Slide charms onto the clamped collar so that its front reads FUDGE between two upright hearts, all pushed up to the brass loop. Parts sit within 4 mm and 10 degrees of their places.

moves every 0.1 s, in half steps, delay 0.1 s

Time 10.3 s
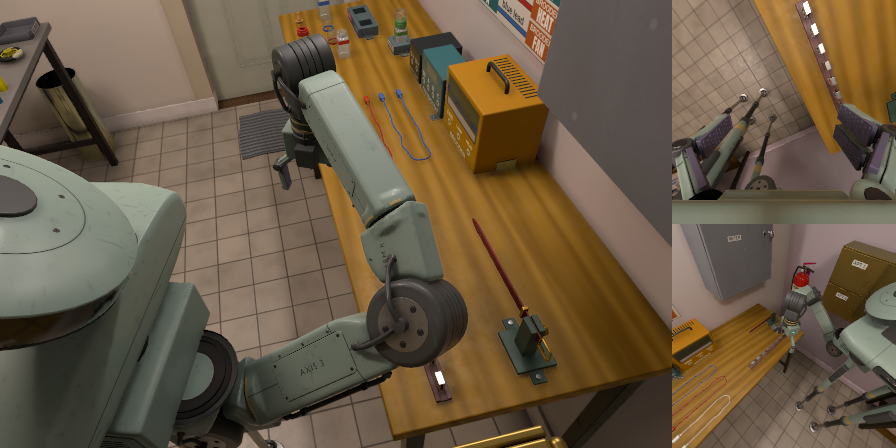C548 R480645397499600502595502469120e511622320

hold
B499502500
B497506500
B493511500
B490517500
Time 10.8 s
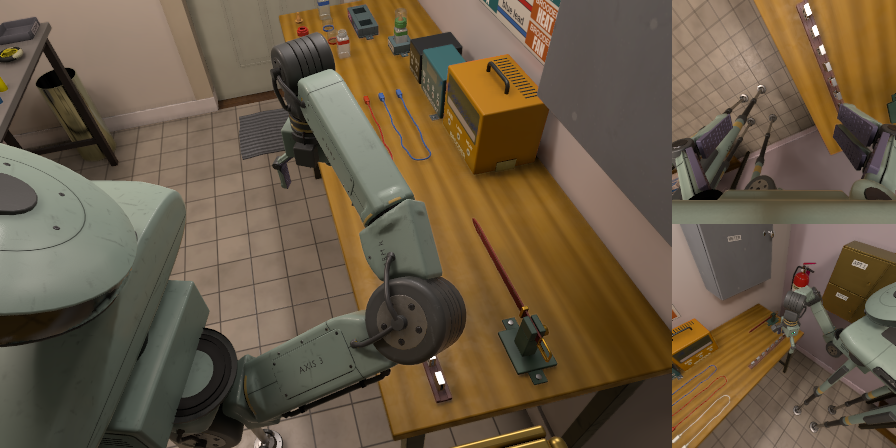C548 R479645399499600502595502469120e510622321

B487523500
B484528500
B481532500
B479536499
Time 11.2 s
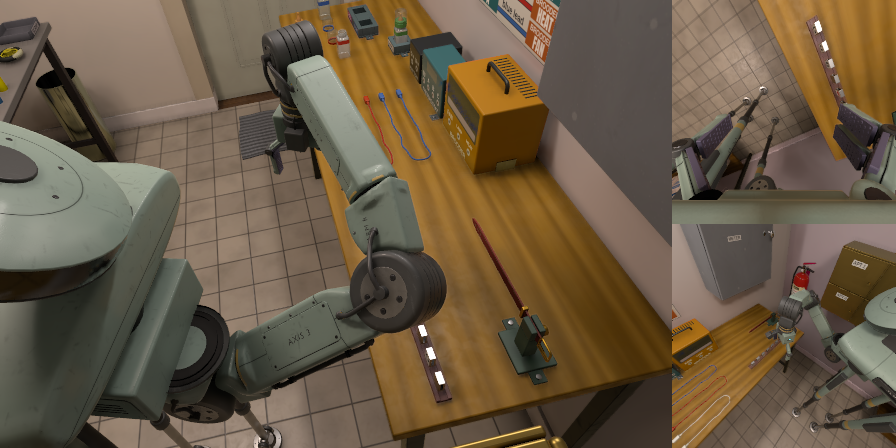C548 R474645410499600502595502469120e506622330

B477539499
B476541500
B475543500
B475543500
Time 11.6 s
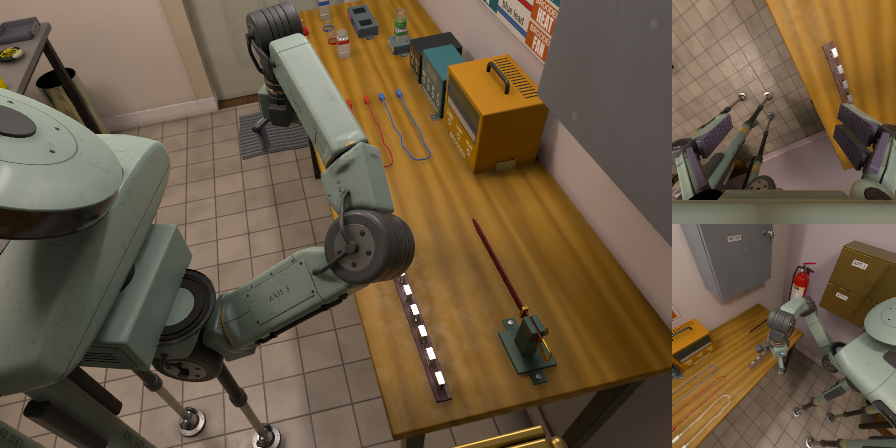C548 R467645427499600502595502469120e499622347

B475543500
B476542500
B477540499
B479537499
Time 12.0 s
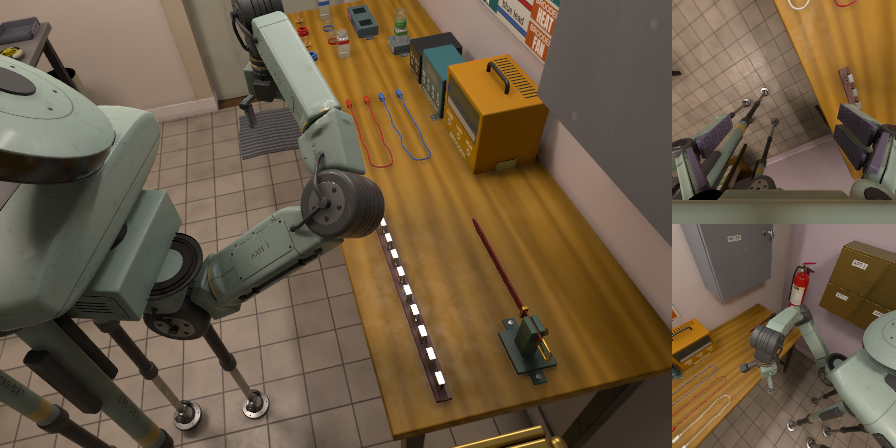C548 R458645447499600502595502469120e490622367

B481534500
B483530500
B485525500
B488520500
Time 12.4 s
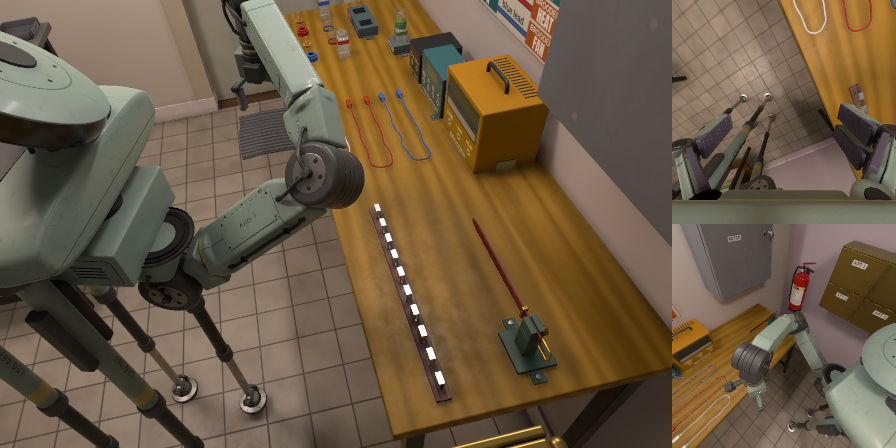C548 R452645461499600502595502469120e484622382

B491514500
B495509500
hold
hold
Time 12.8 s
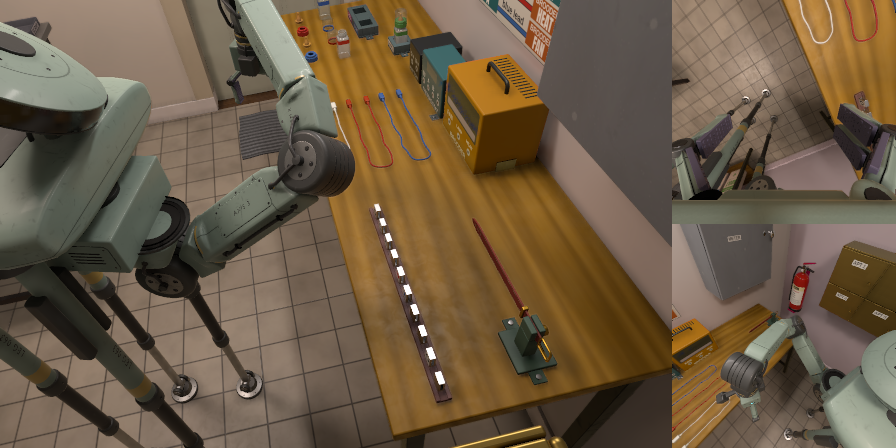C548 R449645467499600502595502469120e480622389

hold
hold
hold
hold
hold
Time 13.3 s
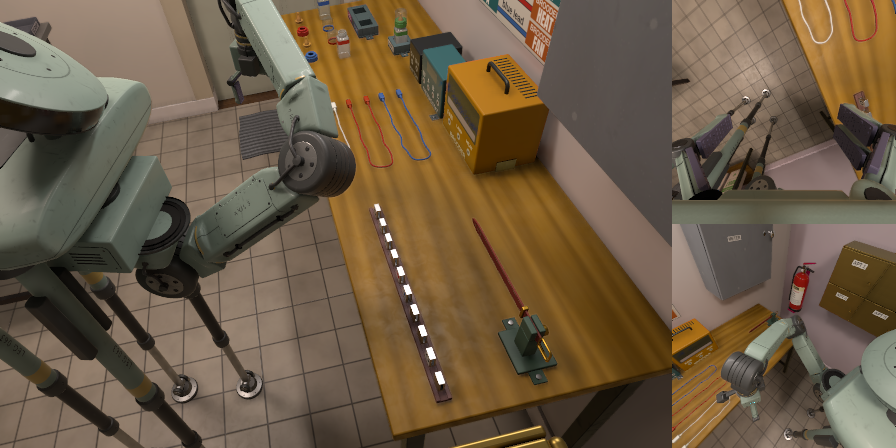C548 R450645467499600502595502469120e480622389

R500494500
R500480500e500482500
R500464500e500464500
R500456500e500454500
R500462500e501458498
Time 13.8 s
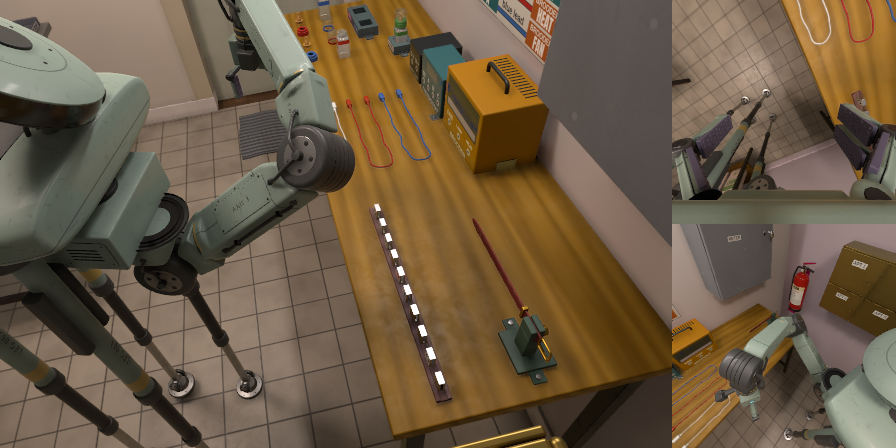C548 R450640467499600502595502469120e480618389

R500474500e503470499
hold
R500498500
hold
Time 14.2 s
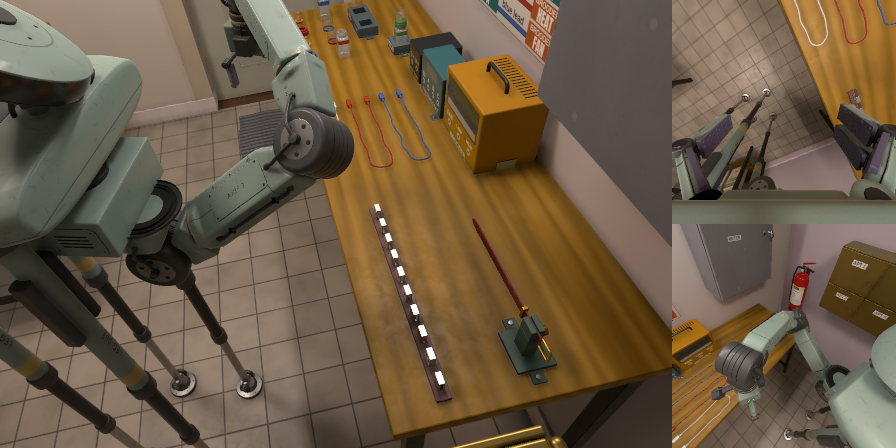C548 R449635467499600502595502469120e481612389

hold
hold
R509504488
R520510475500498500500
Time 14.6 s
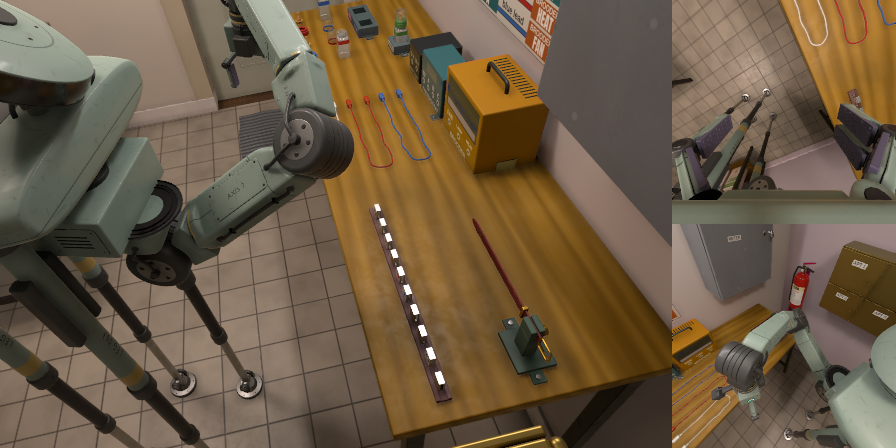C548 R449635467499600502595502469120e480612389

R535518451501492498500
R548524430502484494500
R557530417504472491500e515546409
R559532411505462487500e496534387
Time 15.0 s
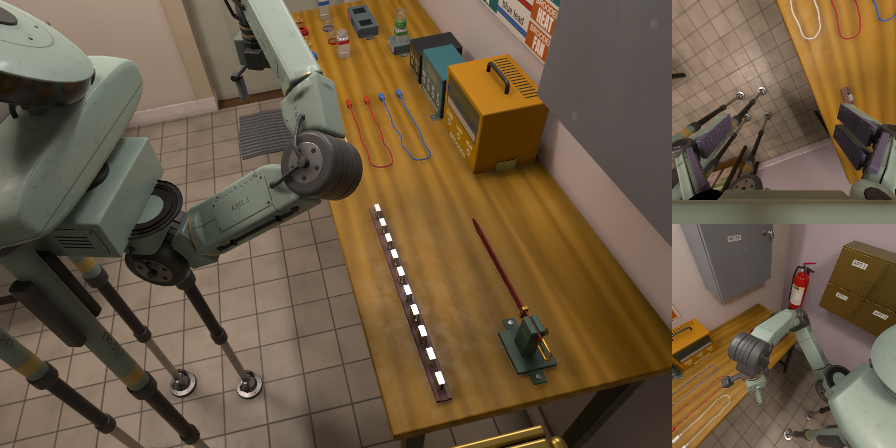C548 R456638457501600503597500475120e484618379

R558534409505452482500e475522373
R556534408501444479500e462520370
R552536407500442478500e451524370
R553540405498442478500e440530370
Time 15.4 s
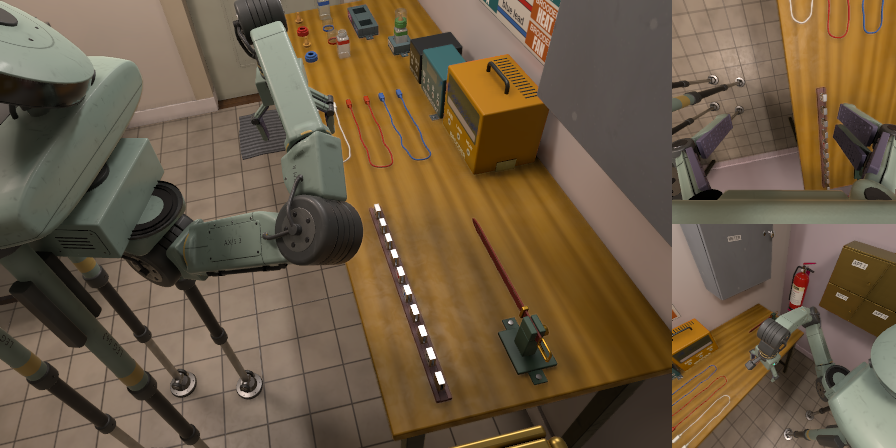C548 R469645438510599509599489508120e480624354

R548538407497442475500e430534379
R545538408497442475500e419540386
R542540405495444474500e406544392
R541542402493444474500e393548398
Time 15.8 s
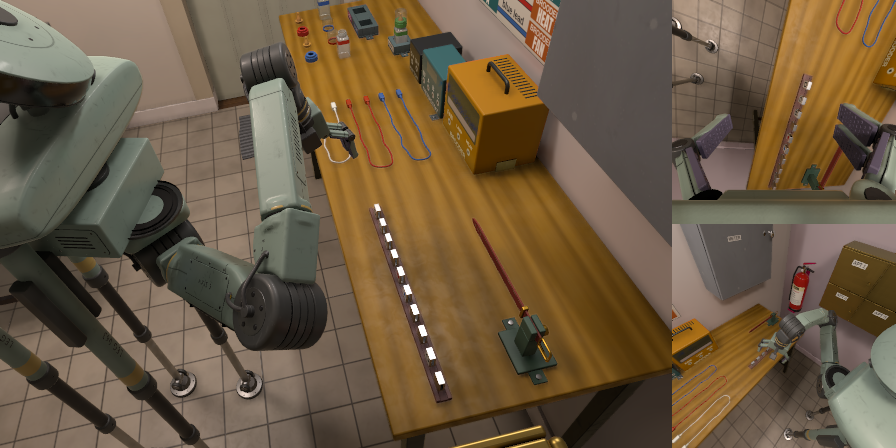C548 R479654418523596515583473548120e466632327

R539542403490446475500e403568412
R537544403488448474500e420598429
R534546404490456477500e419598444
R532546403491466479500e403584451
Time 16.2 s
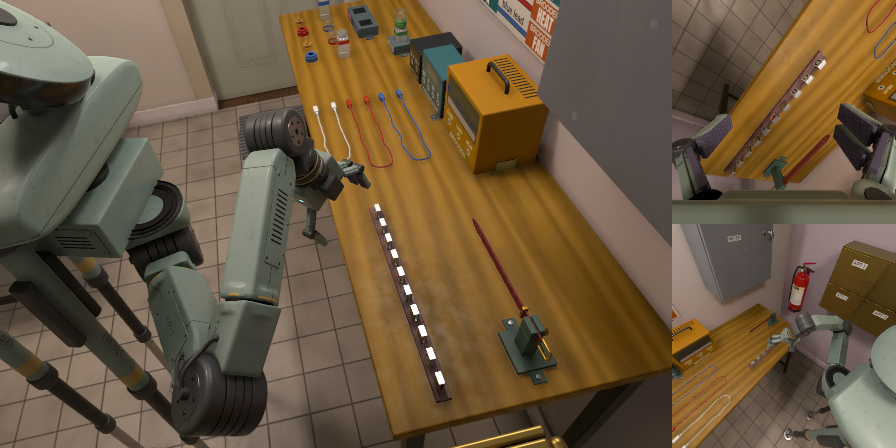C548 R488663398533592521552464577120e446648308

R529544406492478486500
R524540415494488493500
R518532434
R511522455
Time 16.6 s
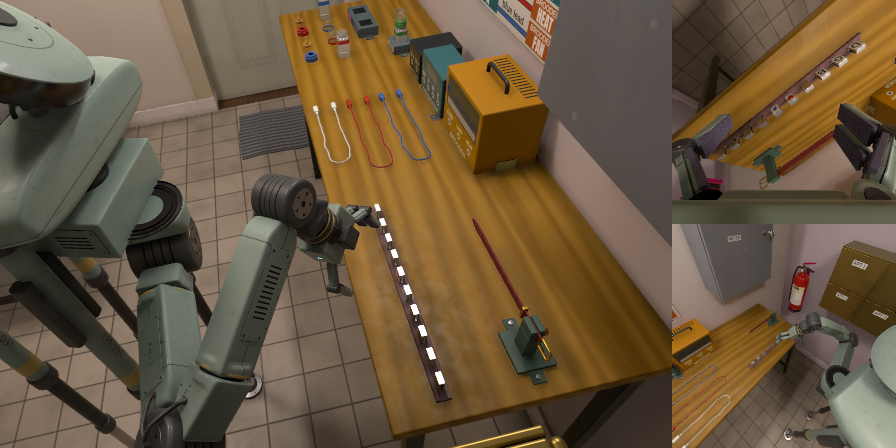C548 R494672378539589523533463587120e429666300

R505512476
R502506488500500500500
R501502496
hold
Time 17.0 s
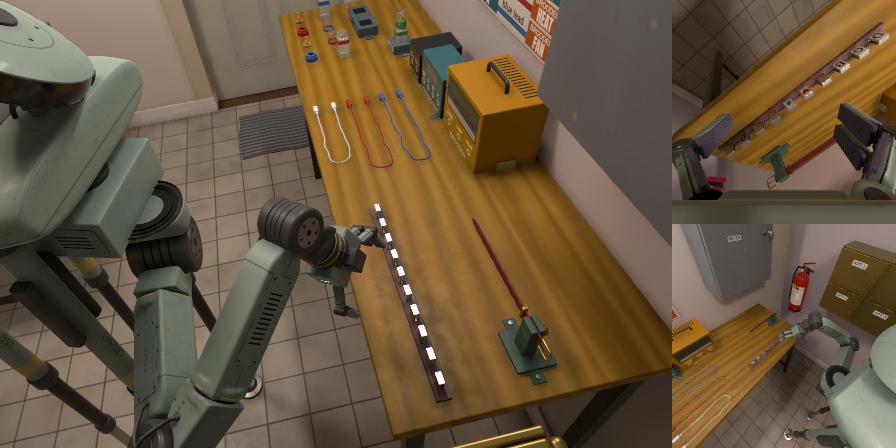C548 R496675372539589523533463587120e425671299

hold
R509496510497504501460
R519494518496510505460
R526492527492522510460
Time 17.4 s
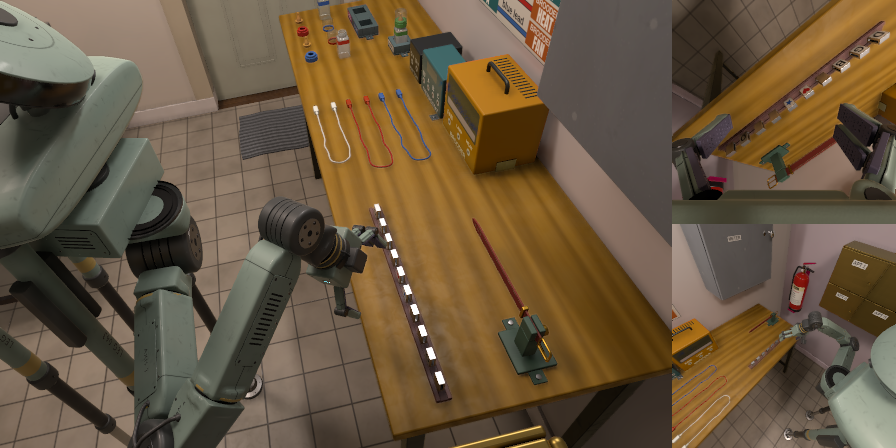C548 R497675372539589522534464587119e426670299

R531494535487538517460e566390523
R542500546476562523460e598344552
R547510552467580524460
R544526553462588516460
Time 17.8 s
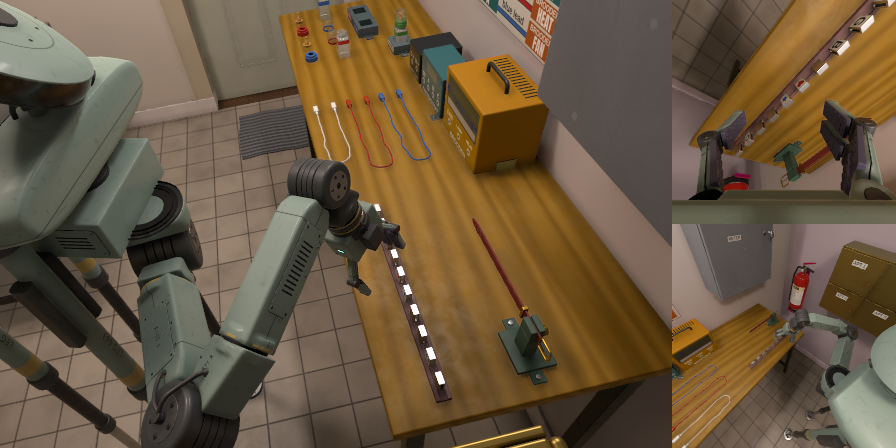C548 R503674380531595502561478576089e441647305

R536538546459586508460
R528542534463570501460
R519542522474548496463
R510540512486526497500
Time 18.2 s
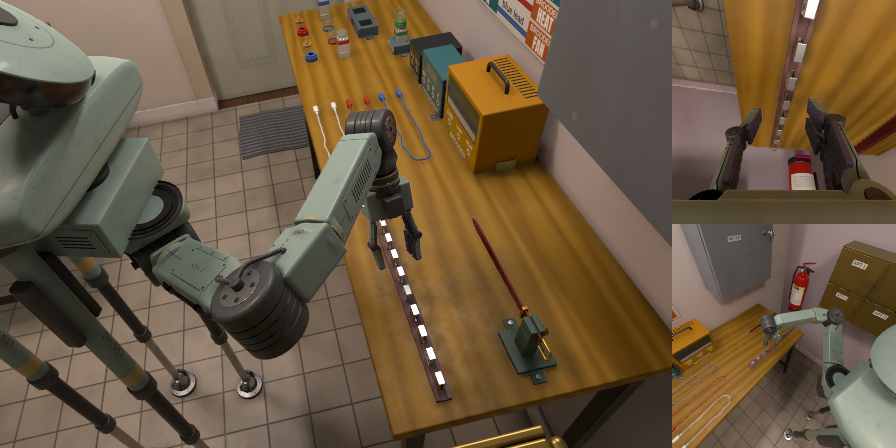C548 R511681389512592462595500531052e465625331

R507536509493512497500
R504526506
R503516503
hold
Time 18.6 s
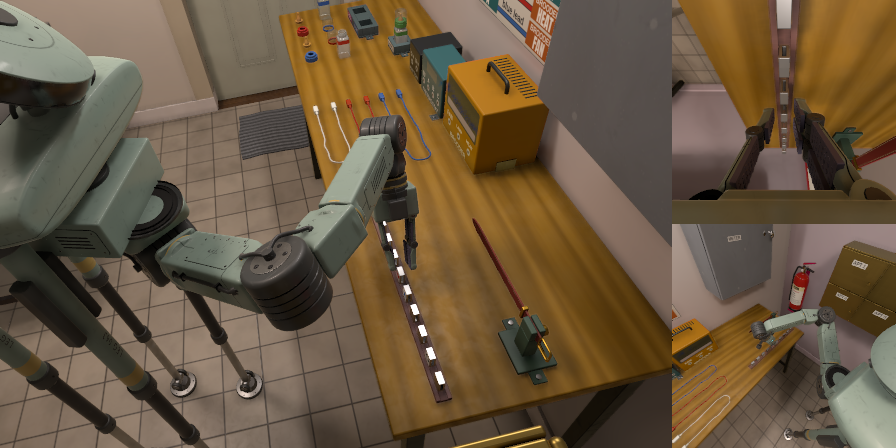C548 R513689391509588454598500519025e471626338

hold
hold
R499514502
R499530502
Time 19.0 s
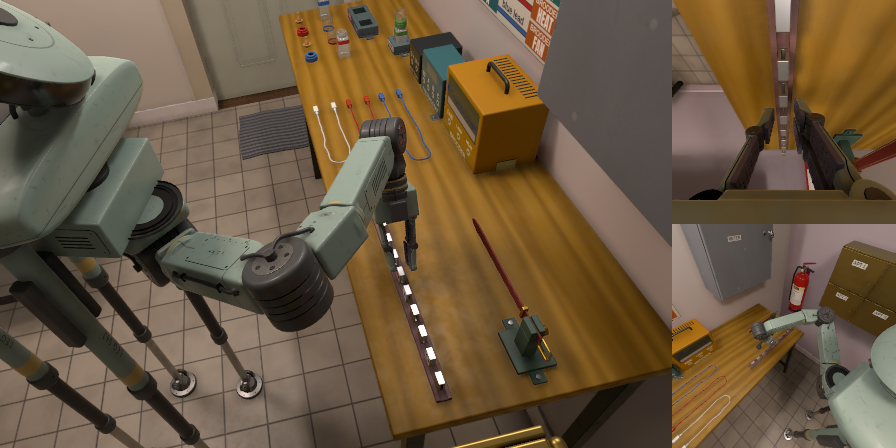C548 R513689392509588454598500519025e472626337

R499536502
R500534500502500501475
R500522500
R500512500500500500500
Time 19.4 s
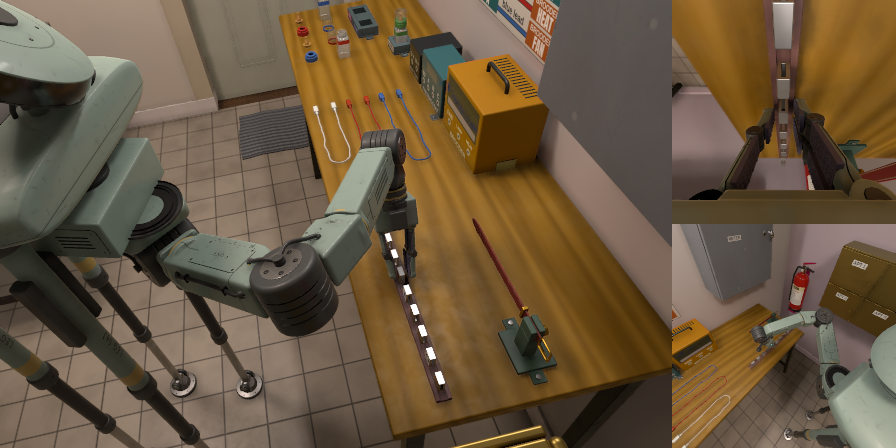C548 R513697392509589455598500519022e473629337

hold
hold
hold
hold
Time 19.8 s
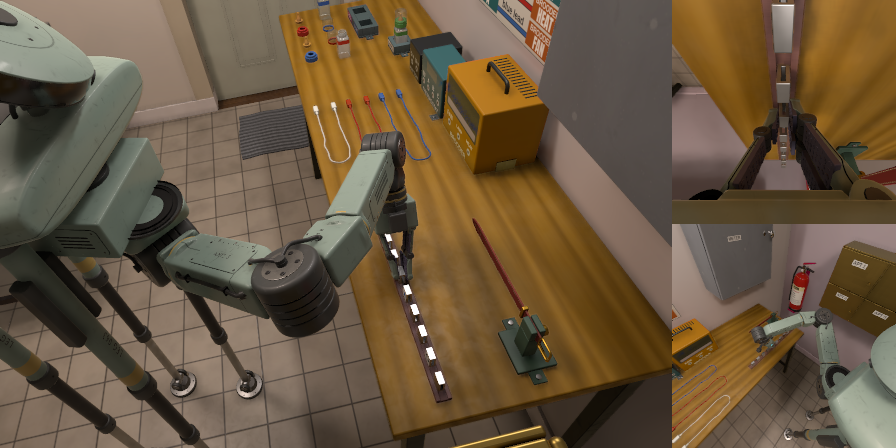C548 R513697392509589454598500519011e473630337

hold
R500498500
R500486500
R500470500
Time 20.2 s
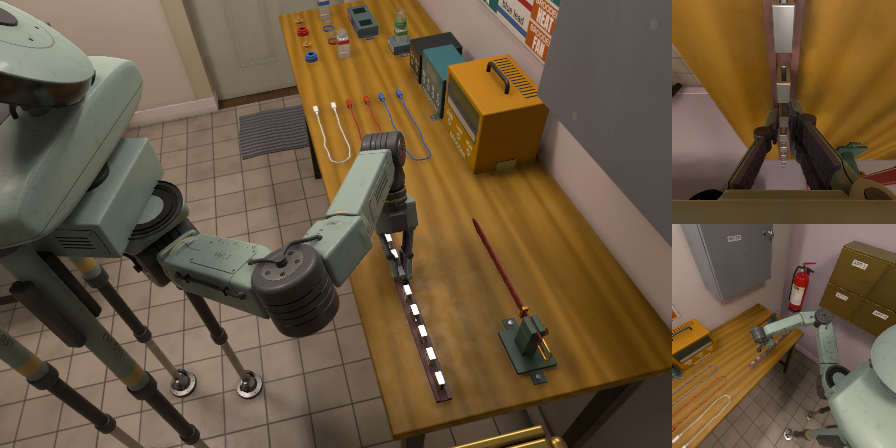C548 R513697392509589455598500519010e473630337

R506452507
R513442516
R531452535
R547472552500498500500
